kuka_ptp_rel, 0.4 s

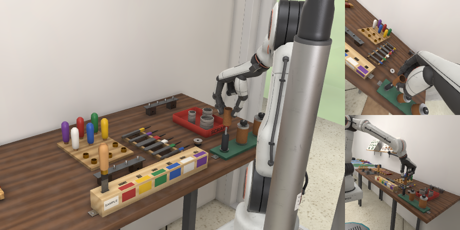R joints 53 3 110 25 64 -101, 466 -319 973, 3 1 -100, 99 15 3, 22, tips 22 44 176, 34 88 178, 8 87 177, -15 61 79, -31 59 72. Torso joints 419. Base. Camera -352 689 1512, 68 -62 -40, -66 -75 4

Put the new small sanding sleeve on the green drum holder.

PTP_REL {A1 -0.01, A2 0.88, A3 1.65, A4 1.98, A5 -2.23, A6 -1.45}
GRIP(7.4)
